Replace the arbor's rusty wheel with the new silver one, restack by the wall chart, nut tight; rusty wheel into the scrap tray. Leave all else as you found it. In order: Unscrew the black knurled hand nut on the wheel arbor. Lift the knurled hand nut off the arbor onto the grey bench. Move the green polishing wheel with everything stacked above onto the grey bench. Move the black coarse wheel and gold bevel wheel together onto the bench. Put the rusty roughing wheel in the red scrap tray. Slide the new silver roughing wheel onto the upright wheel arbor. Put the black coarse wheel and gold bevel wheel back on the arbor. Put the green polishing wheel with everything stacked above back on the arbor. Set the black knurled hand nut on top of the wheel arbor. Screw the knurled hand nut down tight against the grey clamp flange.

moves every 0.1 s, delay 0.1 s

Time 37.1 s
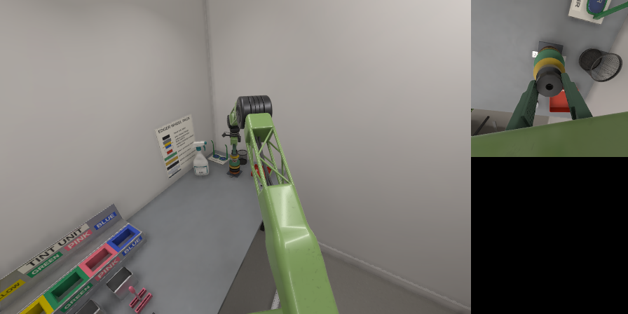C533 R499665515500600500493500600042e519552412 E493533

R500500499500460500500
R500500499499460500500
R500500499499460500500
R500500499500460500500
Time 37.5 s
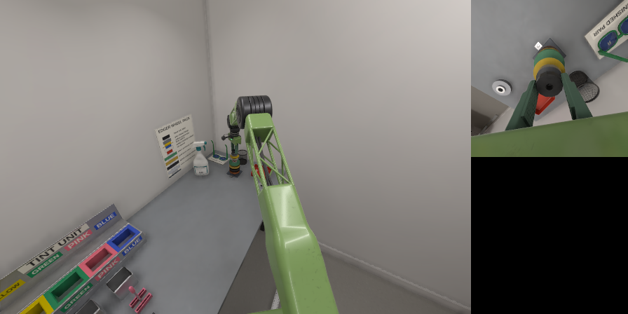C533 R499665515500600500437500578042e519552412 E493533

R500500499500461500500
R500500499499461500500
R500500499499460500500
R500500499500460500500
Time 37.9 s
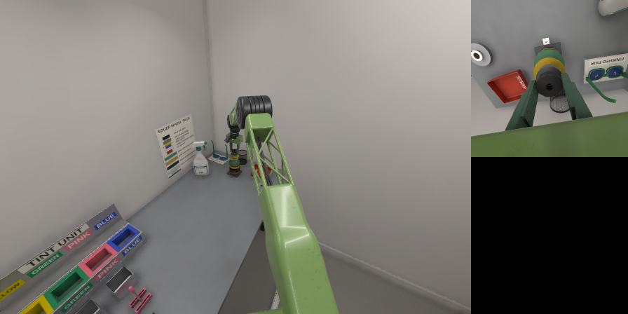C533 R499665515500600500407500536042e519552412 E493533

R500500499500460500500
R500500499500460500500
R500500499500461499500
R500500499500461499500
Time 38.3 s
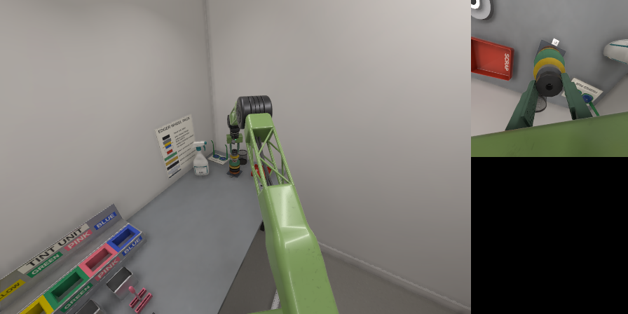C533 R499665515500600500403500475042e519552412 E493533

R500500499500460500500
R500500499500460500500
R501500499500460499500
R500500499500460500500
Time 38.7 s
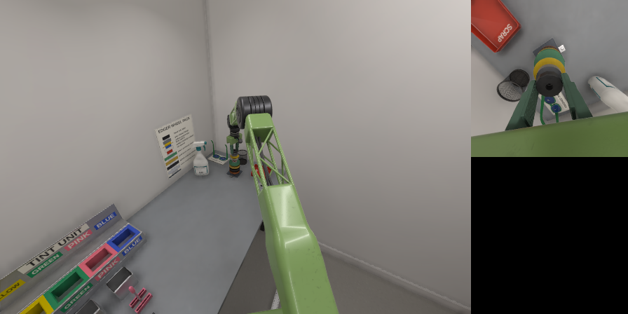C533 R499664515500600500441500420042e519552412 E493533

R500500499500461500500
R500500499500461500500
R500500499500460500500
R501500499500460500500
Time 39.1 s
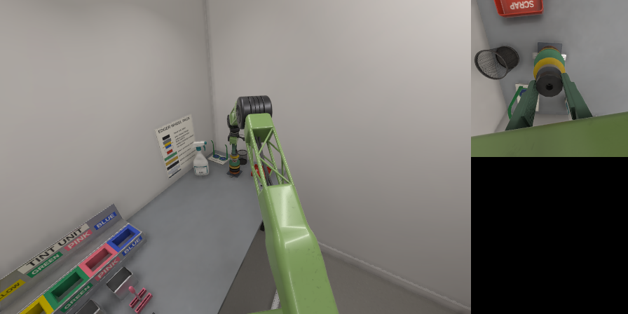C533 R499664515500600500497500400042e519552412 E493533

R500500499500460500500
R500499499500461500500
R500499499500461500500
R500498499500460500500
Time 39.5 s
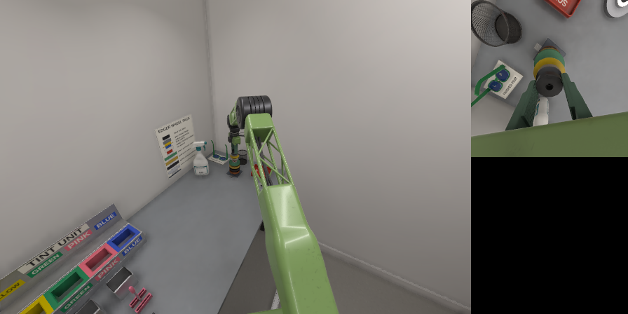C533 R499664515500600500554500416042e519552412 E493533

R500497499500460500500
R500497500500460500500
R500496500500460500500
R500496500500461500500
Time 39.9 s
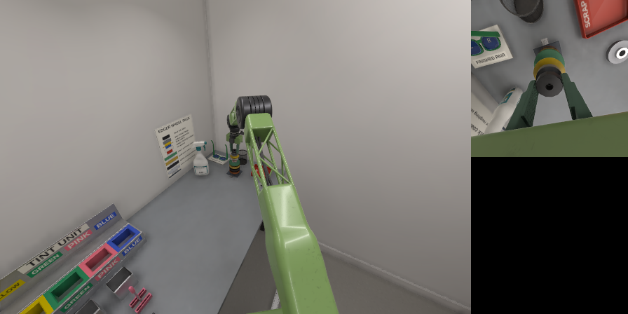C533 R499664515500600500590500456042e519552412 E493533

R500496500500466500500
R500496500500481500500
hold
hold
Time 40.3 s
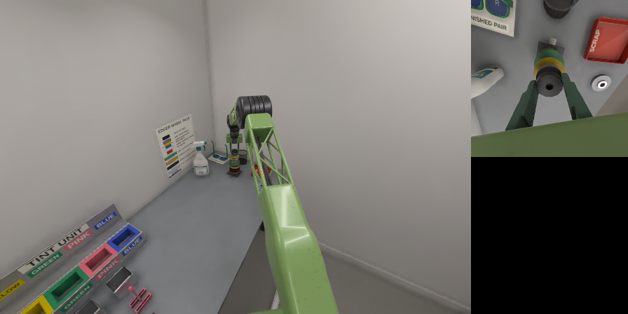C533 R499664515500600500600500501042e519552412 E493533

R500496500500511500510
R500497500500523500500
R500499499500532500500
R500502500500537500500
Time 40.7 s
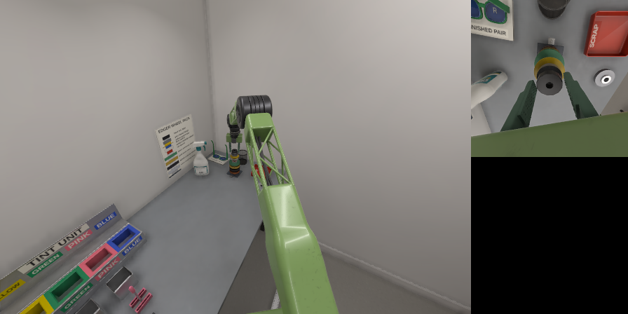C533 R499663515500600500599500484052e519552412 E493533

R500501500500539500500
R500501500500540500500
R500502500500540500500
R500501500500540500500
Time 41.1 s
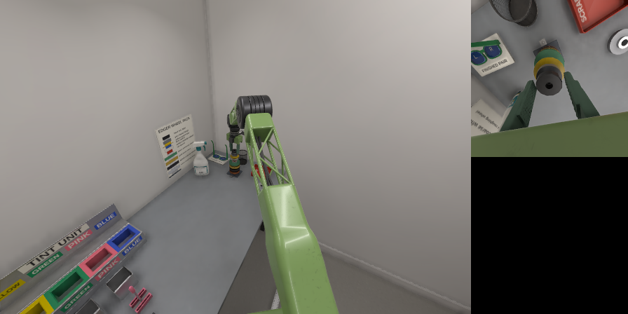C533 R499664515500600500568500427052e519552412 E493533

R500501500500540500500
R500501500500540500500
R500501499500540500500
R500500499500538500500
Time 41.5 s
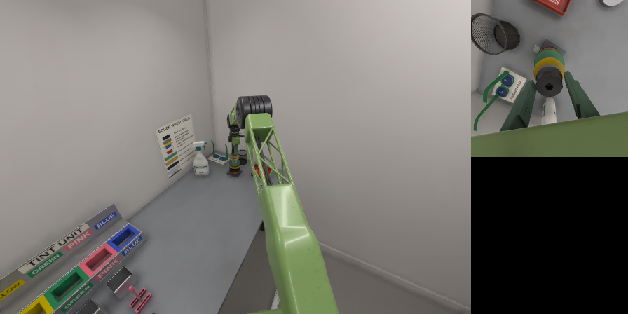C533 R499664515500600500513500401052e519552412 E493533

R500500500500528500500
R500501500500516500460
R500501500500503500460
R500500500500491500460
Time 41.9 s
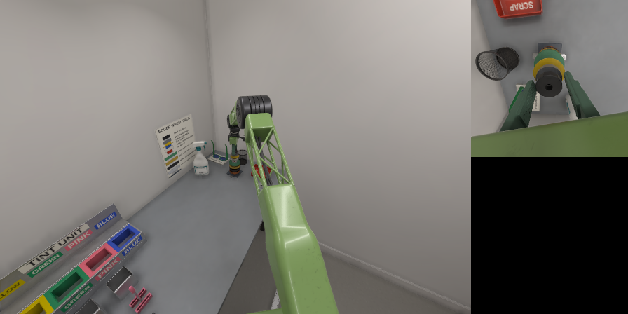C533 R499664515500600500478500402050e519552412 E493533

R500499500500478500460
R500497499500469500490
R500496499500465500490
R500496499500464500490
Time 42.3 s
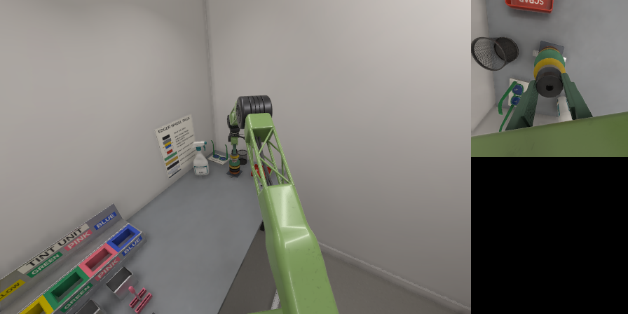C533 R499664515500600500513500401042e519552412 E493533

R500495499500462500500
R500495499500464500500
R500495499500477500500
hold
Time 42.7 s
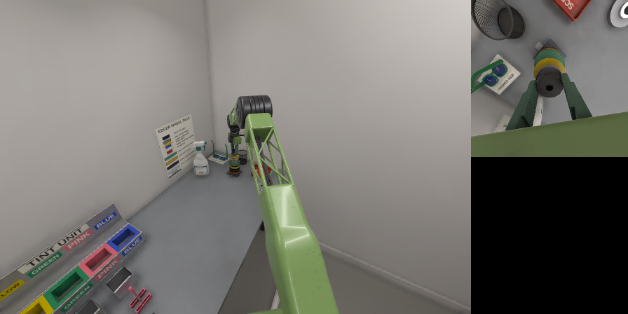C533 R499664515500600500560500420041e519552412 E493533

R500495499500498500500
hold
R500495499500498500500
R500495499500488500500
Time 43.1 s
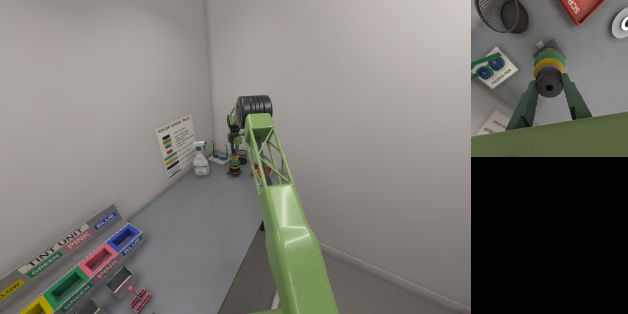C533 R499664515500600500563500423041e519552412 E493533

R500495499500477500500
R500495499500468500500
R500495499500462500500
R500495499500460500500
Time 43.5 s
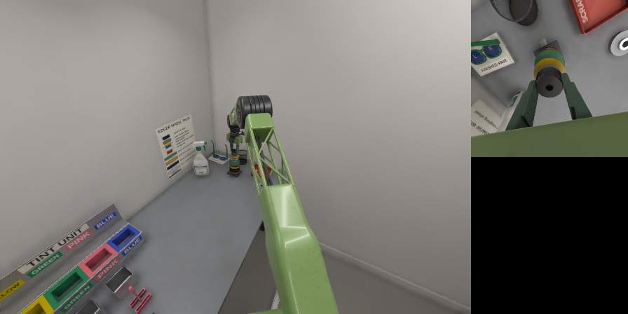C533 R499664515500600500583500445041e519552412 E493533

R500495499500460500500
R500495499500468500500
R500495499500483500500
hold
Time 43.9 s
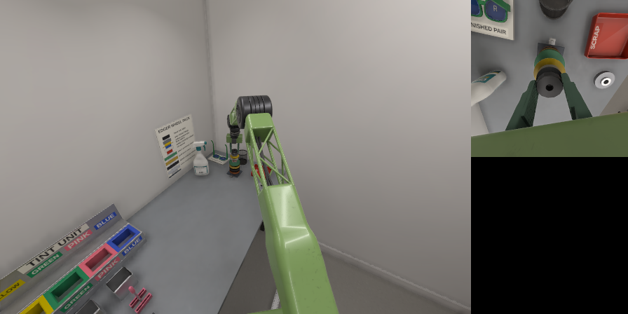C533 R499664515500600500600500499041e519552412 E493533

hold
R500496499500511500510
R500496499500523500500
R500496499500532500500
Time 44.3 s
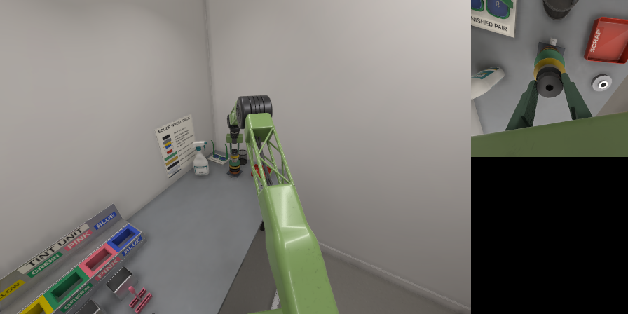C533 R499664515500600500599500489045e519552412 E493533

R500500500500538500500
R500502500500540500500
R500501500500540500500
R500500500500541500500
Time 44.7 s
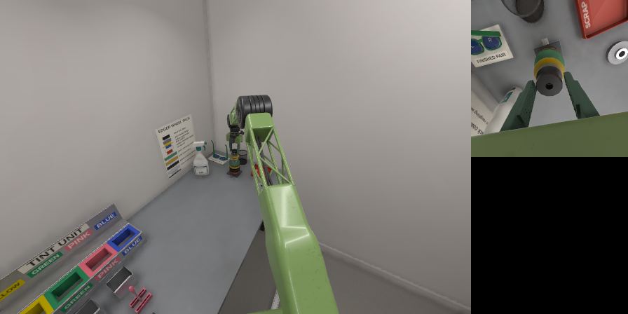C533 R499664515500600500578500437052e519552412 E493533

R500501500500541500500
R500500500500540500500
R500500500500540500500
R500501500500541500500
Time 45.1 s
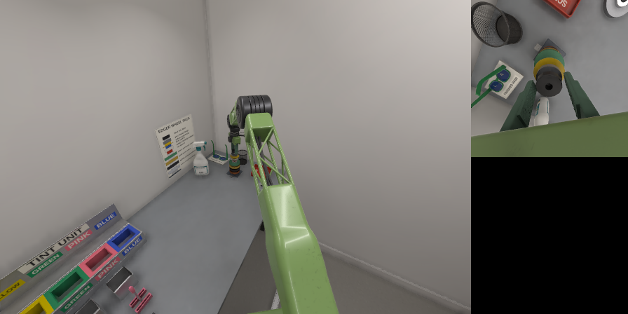C533 R499664515500600500527500404052e519552412 E493533

R500501500500536500500
R500500500500524500500
R500500500500511500460
R500500500500498500460
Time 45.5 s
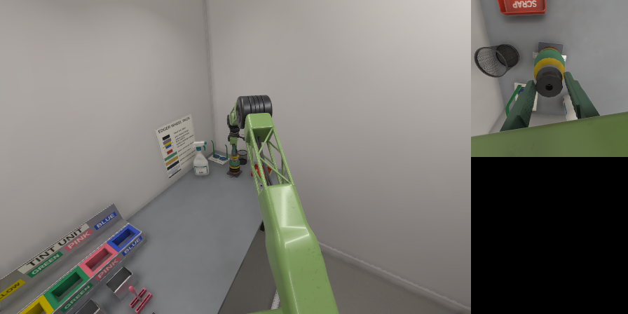C533 R499664515500600500482500402052e519552412 E493533

R500500500499485500460
R500499500499475500460
R500498499500469500490
R500497499500467500490
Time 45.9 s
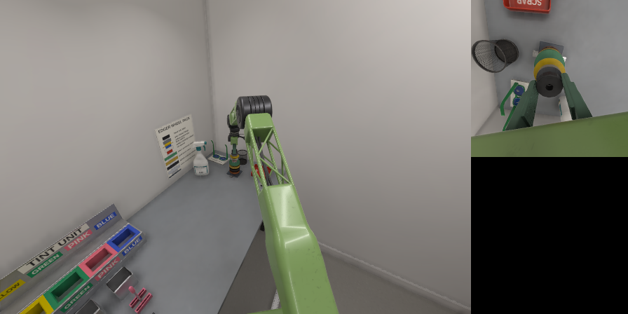C533 R499664515500600500508500400041e519552412 E493533

R500496499500466500490
R500496499500464500500
R500496499500469500500
R500496499500484500500
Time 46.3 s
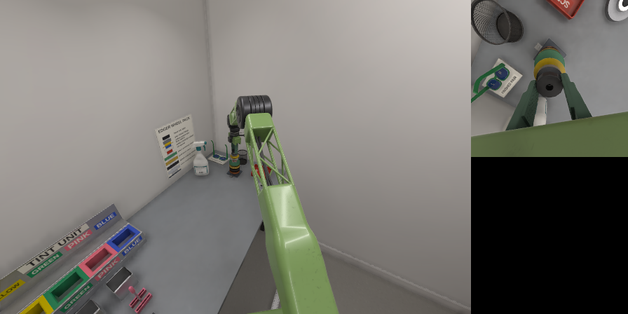C533 R499664515500600500556500417041e519552412 E493533

R500496499500495500500
hold
hold
R500496499500489500500
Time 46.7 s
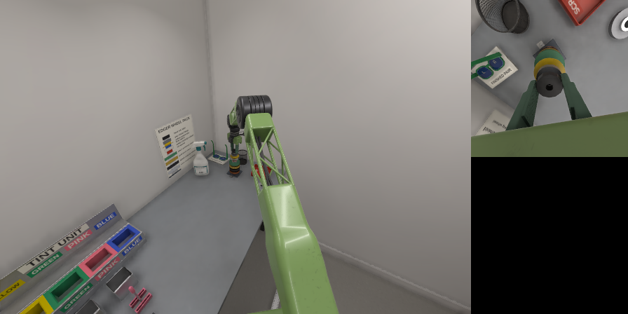C533 R499664515500600500564500423041e519552412 E493533

R500496499500477500500
R500496499500469500500
R500496499500463500500
R500496499500460500500
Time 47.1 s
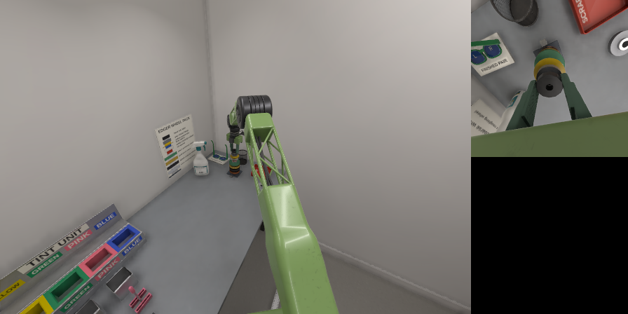C533 R499664515500600500587500451041e519552412 E493533

R500496499500460500500
R500496499500468500500
R500496499500484500500
R500496499500495500500
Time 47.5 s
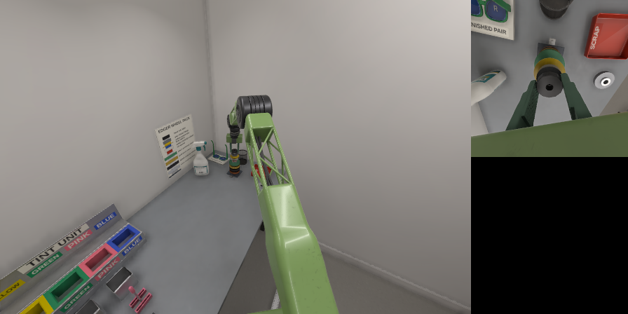C533 R499664515500600500600500500041e519552412 E493533

hold
hold
R500496499500511500510
R500496499500524500500
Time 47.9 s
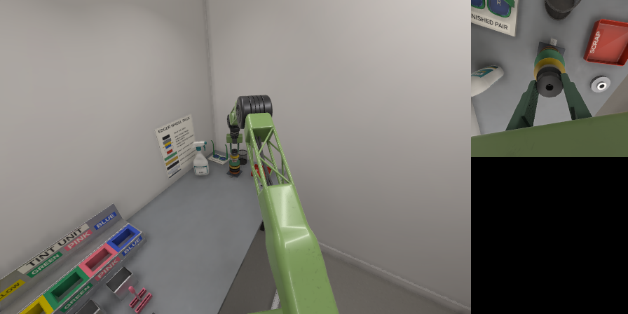C533 R499664515500600500600500500041e519552412 E493533

R500498499500533500500
R500502500499538500500
R500501500499540500500
R500500500500541500500
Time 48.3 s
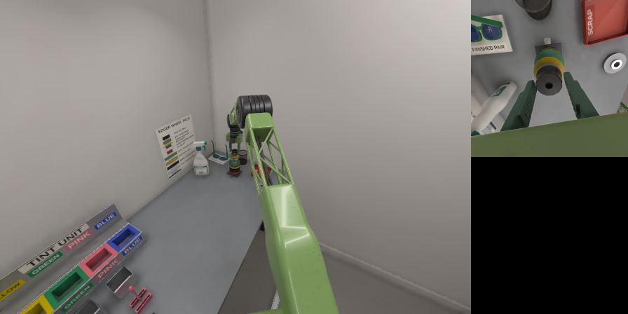C533 R499664515500600500587500450051e519552412 E493533

R500500500501541500500
R500501500500540500500
R500501500500540500500
R500501500500541500500
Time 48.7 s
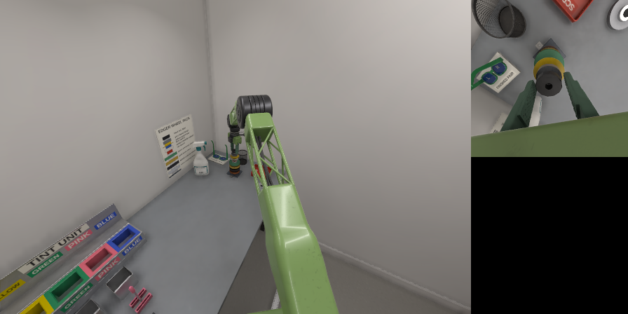C533 R499664515500600500541500409051e519552412 E493533

R500500500500541500500
R500501500500535500500
R500501500500524500500
R500500500500511500460
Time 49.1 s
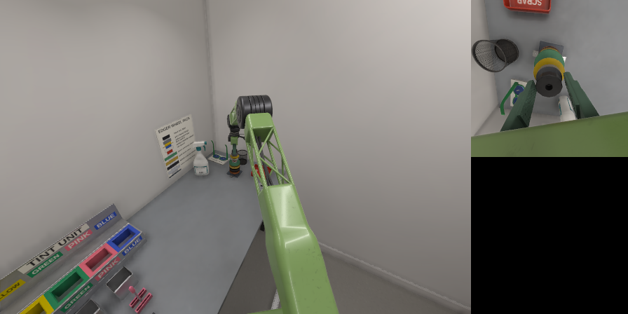C533 R499664515500600500487500401051e519552412 E493533

R500500500500498500460
R500500500500486500460
R500499499500475500490
R500498499499469500490
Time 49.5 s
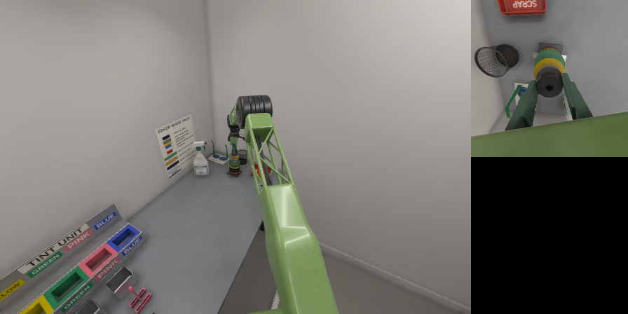C533 R499664515500600500495500400042e519552412 E493533

R500497499499467500490
R499496499500465500500
R499496499500463500500
R500496499500468500500
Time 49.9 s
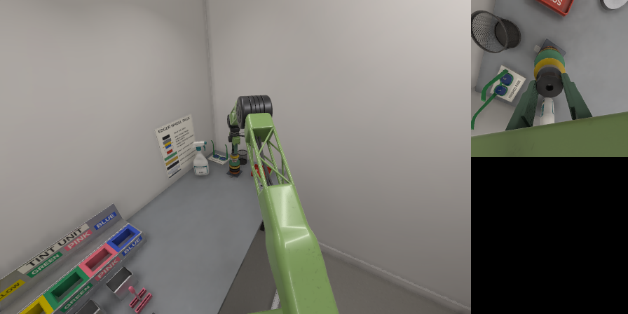C533 R499664515500600500545500411041e519552412 E493533

R500496499500483500500
hold
hold
R499496499500489500500
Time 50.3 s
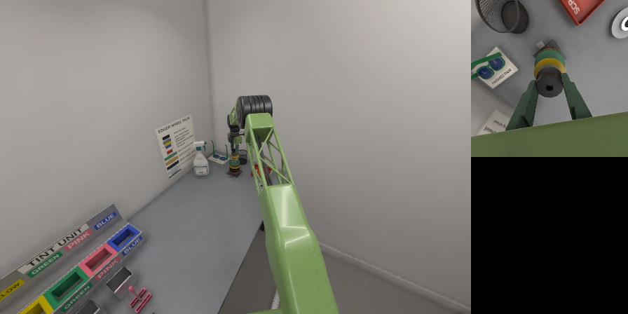C533 R499664515500600500563500422041e519552412 E493533

R500496499500477500500
R500496499500468500500
R500496499500462500500
R500496499500460500500
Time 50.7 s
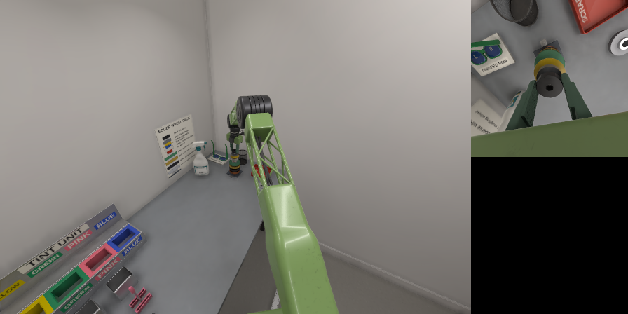C533 R499664515500600500587500451041e519552412 E493533

R500498499500460500500
R500500500500468500500
R500500500500484500500
hold
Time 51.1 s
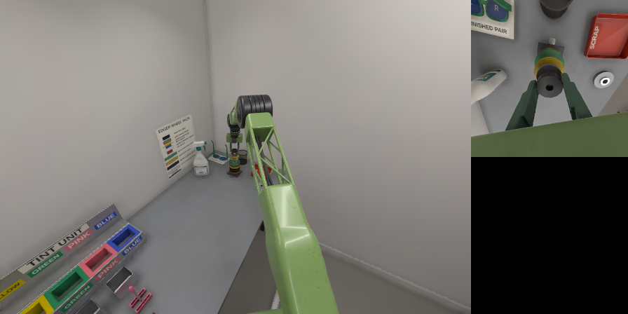C533 R499663515500600500600500500041e519551412 E493533

hold
hold
R500494500
R499488499500501500500
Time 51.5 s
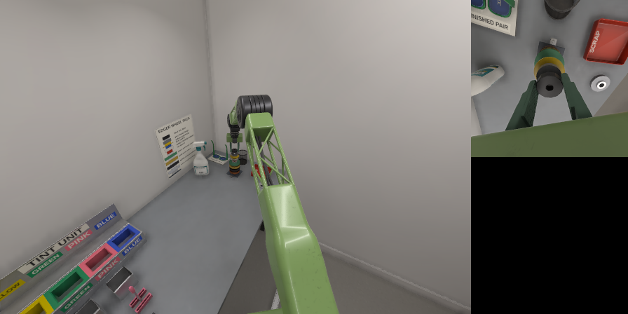C533 R499662515500600500600500501041e519551411 E493533

R499484496500505500500
R498484492500511500500
R496489485500520500500
R494494479500529500500
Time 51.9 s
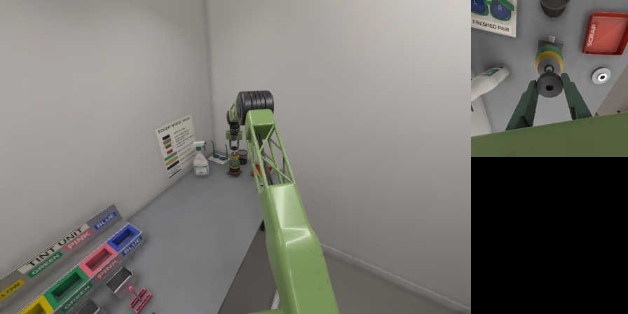C533 R498656511500600500599500484041e519545408 E493533

R494499476499535500500
R494504474499538500500
R494508475499539500500
R494511476500539499500
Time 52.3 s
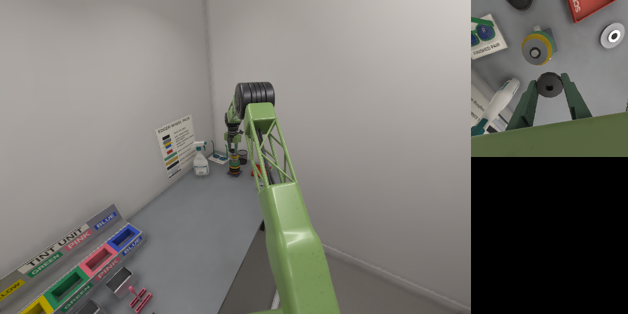C533 R496657502500600500579500439041e518539403 E493533

R494515478500539499500
R494517478500539500500
R495519479500540500500
R495520480499540500500
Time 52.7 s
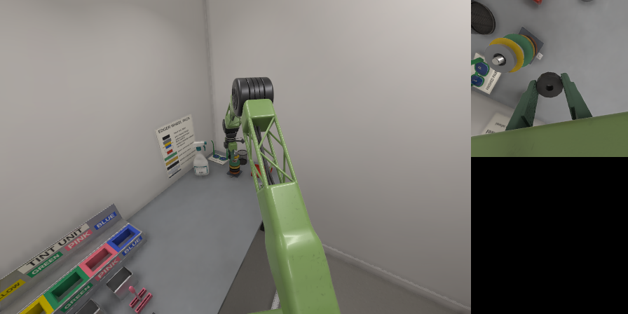C533 R493665491500600500523500403041e515534399 E493533

R495521480499539500500
R495521480500539500500
R495520480500540500500
R495521480500540500500
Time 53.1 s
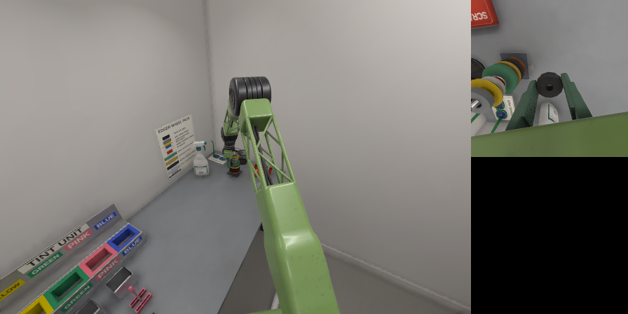C533 R491673483500600500471500404041e513534399 E493533

R495521480500540500500
R495520480500539500500
R495521480500539500500
R495522480500540500500
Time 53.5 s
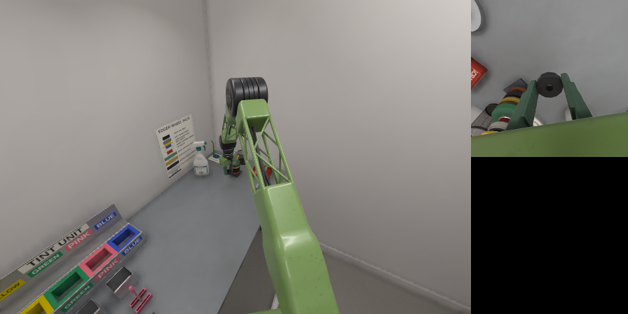C533 R489684473500600500417500444041e509535398 E493533

R495521480500540500500
R495520480500539500500
R495520480500538500500
R495520480500538500500
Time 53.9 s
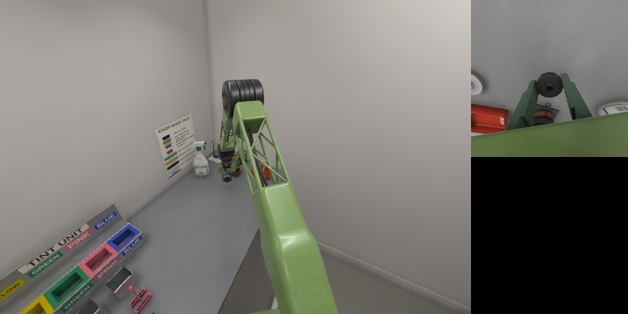C533 R487693464500600500400500501041e506536399 E493533

R495520481500539500500
R495521482500539500500
R496523485500539500500
R497524487500539500500
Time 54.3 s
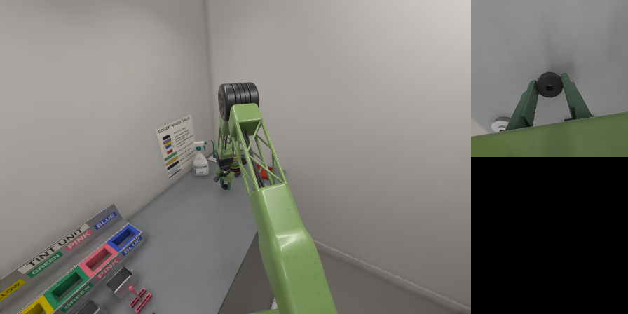C533 R485703456500600500418500557041e503540400 E493533

R498523491500536500500
R498521495500532501500
R499516497500523501500
R500510499500514500500
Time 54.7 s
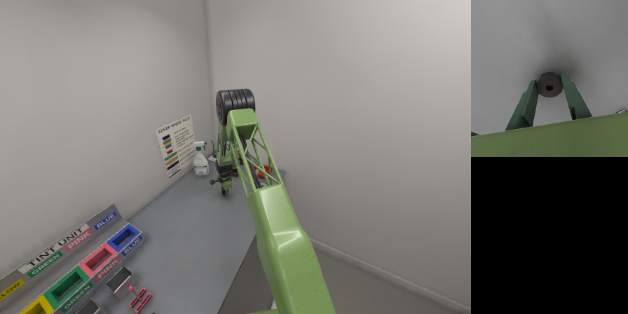C533 R484712453500600500453500588041e501546403 E493533

R500504500500507500500
hold
hold
R500500500500500500515
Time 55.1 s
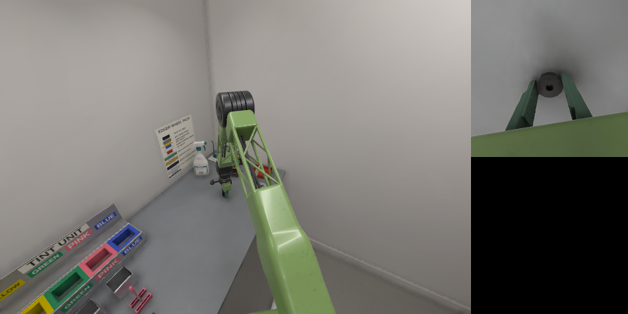C533 R484713453500600500459500591041e500546404 E493533

R500499500
hold
hold
hold
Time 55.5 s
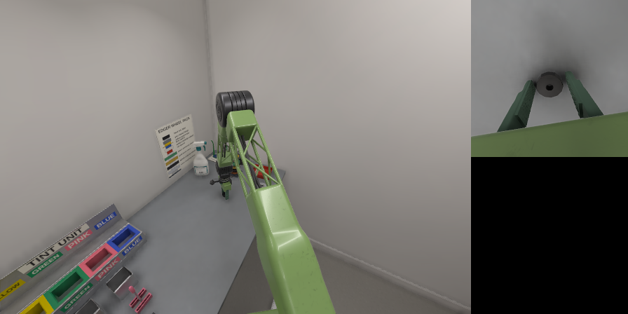C533 R484713453500600500459500591057e501546404 E493533

R501494500
R501487500
R502480499500502501500
R503477499499504503540
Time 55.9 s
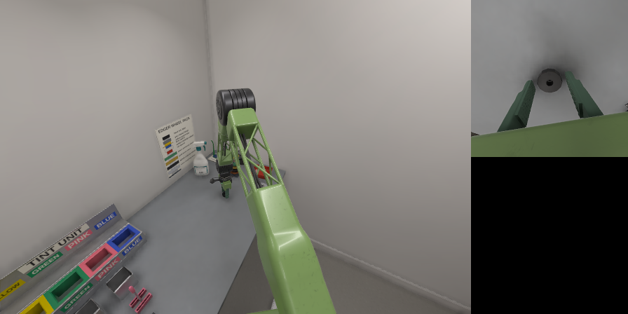C533 R484708453499600500460500592057e502542402 E493533

R506475499498507506540
R509475498497510508540
R511478498496512510539
R512479498496513511500
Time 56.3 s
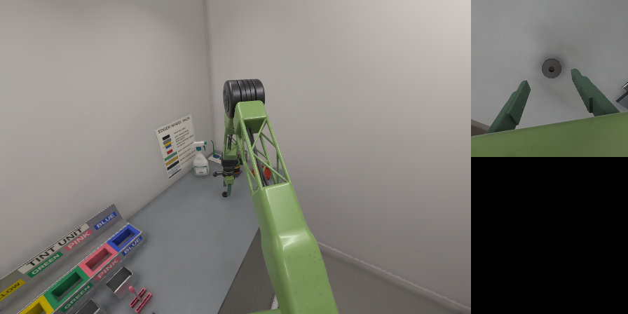C533 R488697452487599497473500596092e511534398 E493533

R512481500497513512500
R511481503498513512500
R511482506499513512500
R511483507499514512500
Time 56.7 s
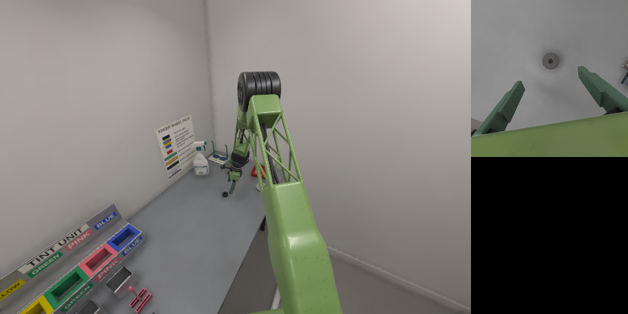C533 R493689454469595498493500600104e523529397 E493533

R510484509500514512500
R510485512501513512500
R509487515501513512500
R509489518502513512500
